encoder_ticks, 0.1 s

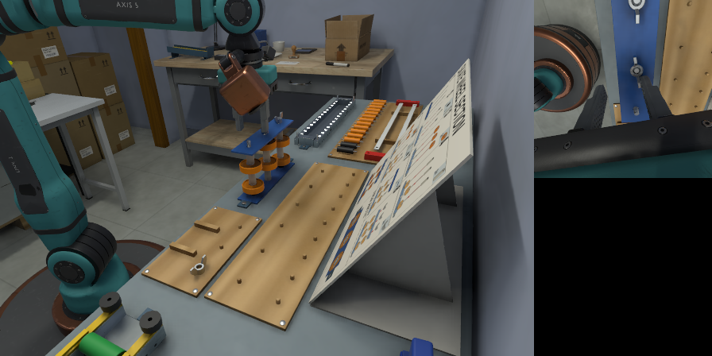R joints -23 -9 105 0 84 105, 525 194 140, 0 1 -100, 99 14 0, 46. Camera 869 -404 397, -41 77 -49, 90 43 -6
1791,1944,3245,2051,2999,3238,46

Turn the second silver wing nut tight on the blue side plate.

1771,1923,3264,2049,3001,3258,46
